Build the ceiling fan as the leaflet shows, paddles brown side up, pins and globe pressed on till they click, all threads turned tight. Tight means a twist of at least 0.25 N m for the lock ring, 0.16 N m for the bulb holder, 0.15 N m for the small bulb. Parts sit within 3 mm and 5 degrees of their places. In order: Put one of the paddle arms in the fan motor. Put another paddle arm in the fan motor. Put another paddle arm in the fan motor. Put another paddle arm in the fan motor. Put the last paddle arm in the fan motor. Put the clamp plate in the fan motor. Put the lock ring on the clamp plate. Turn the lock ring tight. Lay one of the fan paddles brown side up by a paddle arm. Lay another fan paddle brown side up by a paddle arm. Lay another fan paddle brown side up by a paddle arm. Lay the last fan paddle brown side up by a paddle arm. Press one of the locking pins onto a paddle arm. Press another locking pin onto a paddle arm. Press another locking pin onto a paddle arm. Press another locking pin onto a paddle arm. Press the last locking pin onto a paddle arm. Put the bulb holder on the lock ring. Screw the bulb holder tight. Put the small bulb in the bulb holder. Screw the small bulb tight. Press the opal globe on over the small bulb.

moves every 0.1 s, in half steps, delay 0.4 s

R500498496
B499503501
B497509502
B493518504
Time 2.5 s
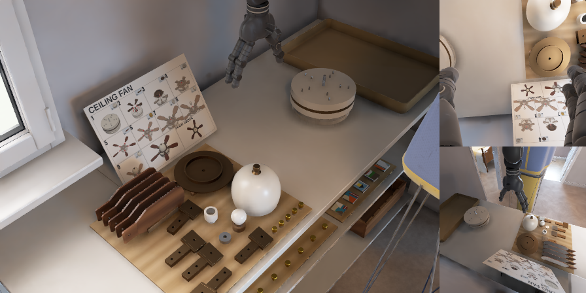C542 R518709568500600500420500440152t500408677i515590678m485590678e610590616

B489527507
B486536509
B484543510
B481550512
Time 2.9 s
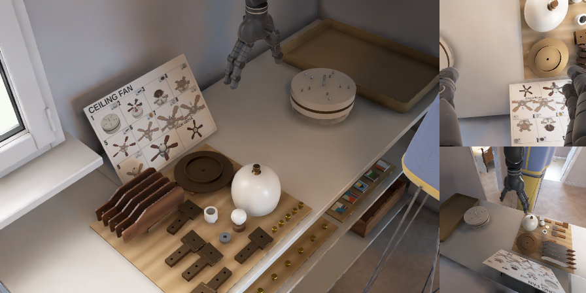C542 R516709566500600500421500439152t500408677i515590678m485590678e608591614

B479555514
B477559514
B476562515
B475564516
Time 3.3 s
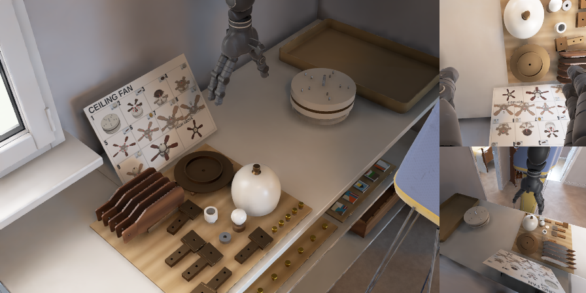C542 R505709549500600500422500437152t500408677i515590678m485590678e595590599

B475564516
B476561515
B478558514
B479555513
